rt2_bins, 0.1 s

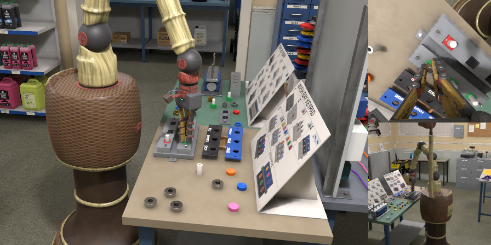R 460 -179 884, -1 1 -100, -76 65 1, 11. Base. Camera 736 -1305 1498, -22 87 -43, 97 26 2

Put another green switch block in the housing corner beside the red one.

0 128 128 128 128 128 128 254 128 128 128
